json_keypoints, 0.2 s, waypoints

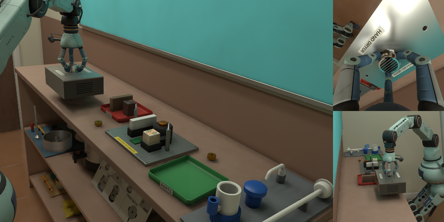R 418 483 151, 1 0 -100, 96 27 1, 43, tips 0 -28 145, 26 14 146, -26 15 146. Base. Camera -60 -831 502, 56 74 -36, 81 -58 6
{"arm": {"points": [416.7, 482.6, 271.2, 387.4, 474.4, 151.0, 447.8, 491.6, 151.4], "thumb": [0.0, -28.5, 145.5], "index": [26.0, 14.5, 145.9], "middle": [-26.1, 14.7, 146.1]}, "base": [0.0, 0.0, 0.000]}

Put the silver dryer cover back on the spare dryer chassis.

{"arm": {"points": [424.3, 427.9, 348.9, 401.8, 422.3, 228.7, 448.2, 435.8, 229.1], "thumb": [0.0, -5.5, 135.1], "index": [-4.7, -2.4, 127.8], "middle": [6.3, -3.8, 127.5]}, "base": [0.1, 0.1, 0.000]}
